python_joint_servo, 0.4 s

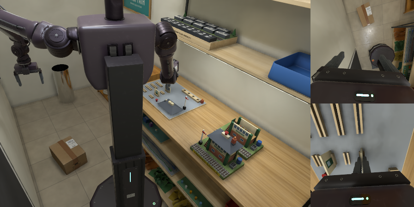R joints 17 15 25 58 -27 -78 -19, 487 -449 42, 0 -1 -100, 30 -95 1, 4. L joints -48 121 12 96 -48 16 118, 436 462 242, 0 0 -100, 0 -100 0, 110. Torso joints 930. Base. Camera -838 134 941, 76 -28 -59, -31 -95 5
right.servo_j([0.289, 0.257, 0.436, 1.015, -0.475, -1.357, -0.330])
right.gripper.move(0.004)
left.servo_j([-0.838, 2.108, 0.211, 1.669, -0.843, 0.285, 2.066])
left.gripper.move(0.110)
torso.move(0.930)
base.move(0.000, 0.000, 0.000)

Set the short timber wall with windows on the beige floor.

right.servo_j([0.255, 0.226, 0.499, 1.124, -0.517, -1.428, -0.326])
right.gripper.move(0.000)
left.servo_j([-0.836, 2.107, 0.210, 1.670, -0.843, 0.284, 2.065])
